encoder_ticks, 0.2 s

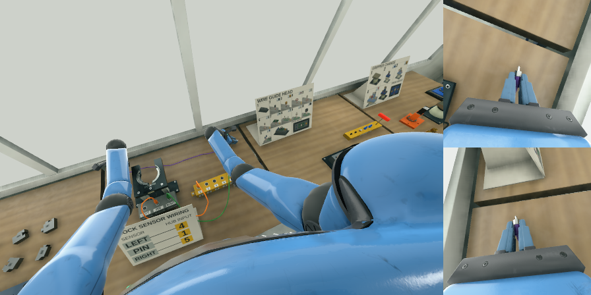R joints -5 33 49 -44 -80 -83, 648 -317 892, 14 -68 -72, -99 -12 -7, 13. L joints 5 39 47 -23 -86 -82, 644 356 895, -3 39 -92, 98 19 5, 13. Torso joints 753. Base. Camera 100 -26 1669, 55 -21 -81, -35 -94 0
1988,2425,2607,1545,1135,1101,13,2110,2495,2579,1786,1069,1115,13,753,0,0,2048

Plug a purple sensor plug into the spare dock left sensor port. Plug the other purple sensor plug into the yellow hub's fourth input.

1988,2393,2717,1570,1128,1123,0,2133,2476,2689,1830,1040,1103,0,753,0,0,2048
